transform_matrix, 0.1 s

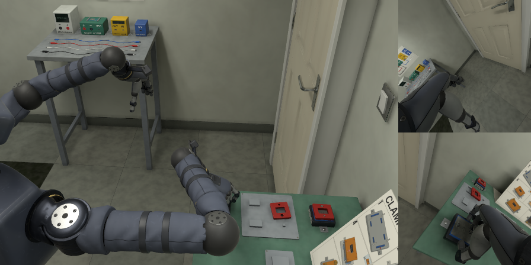R 466 -437 22, 6 0 -100, 32 -95 2, 34, tips 15 13 109, 15 80 109, 6 44 74, -10 41 64, -22 40 58. L 604 -89 242, 0 0 -100, -100 0 0, 96, tips 15 12 123, 21 -106 124, 4 -106 125, -13 -107 122, -28 -104 102. Base. Camera -346 -717 916, 74 32 -59, 40 -92 0
right matrix: 0.946 0.317 0.062 0.466 0.318 -0.948 -0.001 -0.437 0.058 0.021 -0.998 0.022; gripper: 0.034; thumb: 0.015 0.013 0.109; index: 0.015 0.080 0.109; middle: 0.006 0.044 0.074; ring: -0.010 0.041 0.064; little: -0.022 0.040 0.058
left matrix: -0.002 -1.000 -0.003 0.604 -1.000 0.002 0.001 -0.089 -0.001 0.003 -1.000 0.242; gripper: 0.096; thumb: 0.015 0.012 0.123; index: 0.021 -0.106 0.124; middle: 0.004 -0.106 0.125; ring: -0.013 -0.107 0.122; little: -0.028 -0.104 0.102
base: 0.000 0.000 0.000

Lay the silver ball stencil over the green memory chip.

right matrix: 0.946 0.317 0.063 0.467 0.318 -0.948 -0.002 -0.437 0.059 0.022 -0.998 0.023; gripper: 0.036; thumb: 0.015 0.011 0.111; index: 0.015 0.082 0.112; middle: 0.006 0.044 0.073; ring: -0.010 0.040 0.066; little: -0.021 0.039 0.059
